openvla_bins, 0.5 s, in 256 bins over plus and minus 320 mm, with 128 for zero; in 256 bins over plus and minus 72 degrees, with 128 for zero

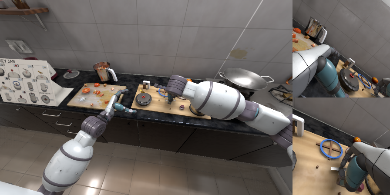R 176 20 690, 0 69 73, 49 -63 60, 4, tips 24 40 133, 27 73 136, 9 56 79. L -101 20 633, 86 -9 50, 39 75 -53, 119, tips 21 26 145, 30 -143 146, 6 -143 147. Base. Head 10 47. Camera 546, 0 -68 -73

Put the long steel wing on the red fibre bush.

88 111 114 128 93 90 0 128 128 128 128 128 128 128 128 128 128 128 128 128 128 128 255 128 128 128 128 128 128 128 128 128 128 128 128 128 128
